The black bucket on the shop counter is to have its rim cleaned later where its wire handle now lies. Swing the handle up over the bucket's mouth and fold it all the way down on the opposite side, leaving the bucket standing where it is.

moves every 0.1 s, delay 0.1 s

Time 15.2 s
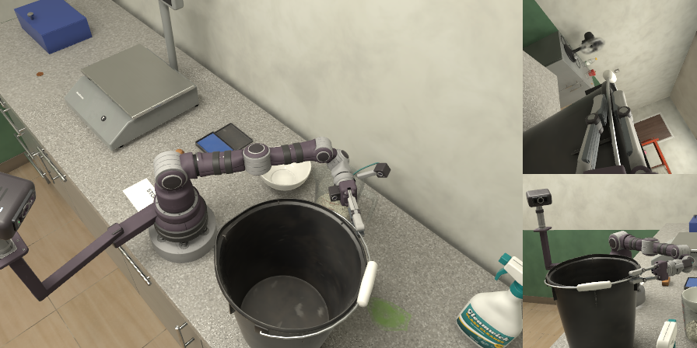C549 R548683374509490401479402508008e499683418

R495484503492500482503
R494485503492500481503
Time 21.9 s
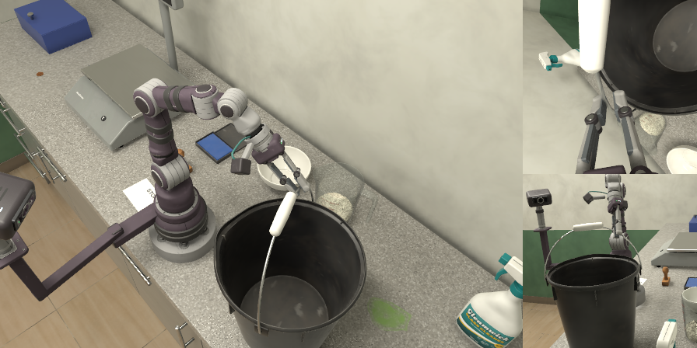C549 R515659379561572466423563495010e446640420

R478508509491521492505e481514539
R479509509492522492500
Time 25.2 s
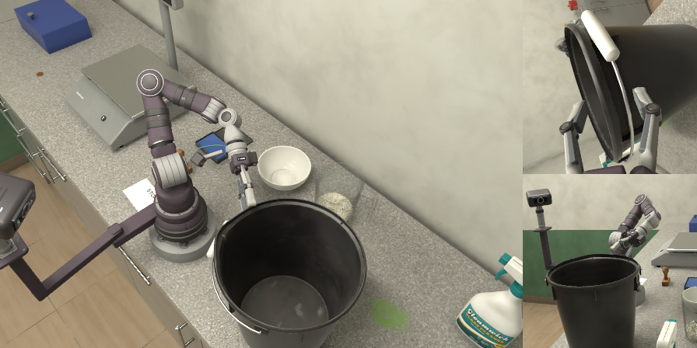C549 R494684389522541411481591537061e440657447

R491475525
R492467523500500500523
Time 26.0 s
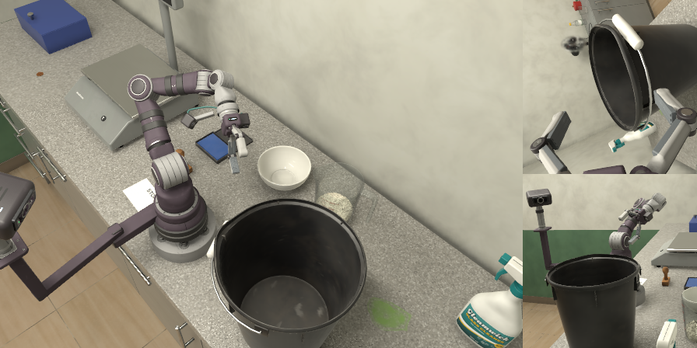C549 R490668399522541412481591538091e435661449

hold
hold
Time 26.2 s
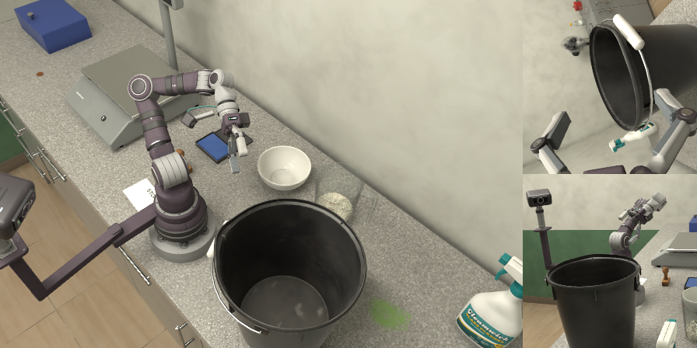C549 R490667399522541411481591537091e436661449

hold
hold
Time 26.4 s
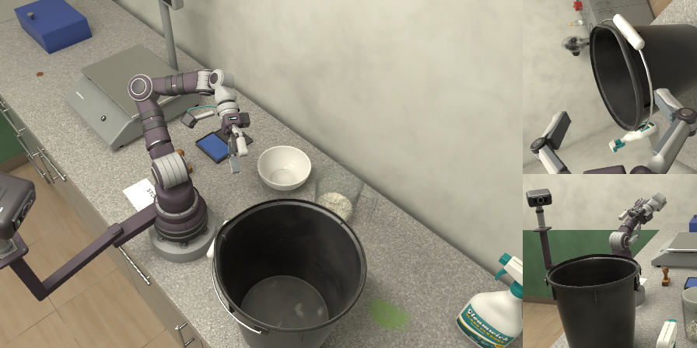C549 R490667399522541411481591537091e436661449

hold
hold
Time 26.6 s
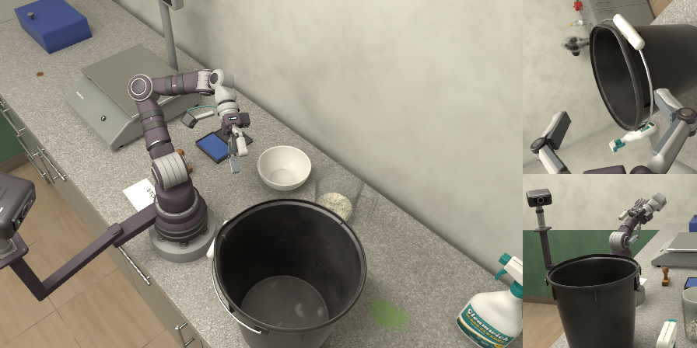C549 R490667399522541411481591537091e436661449

hold
hold
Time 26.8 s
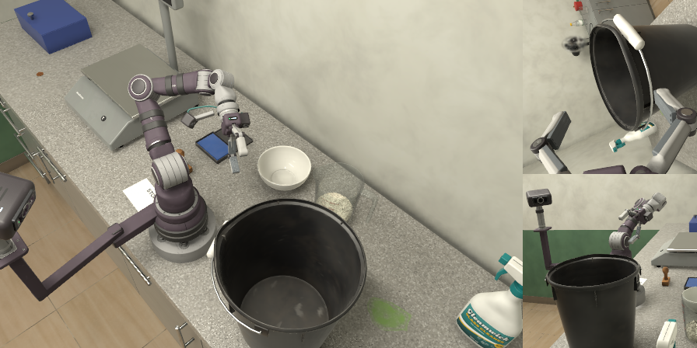C549 R490667399522541411481591537091e436661449

done
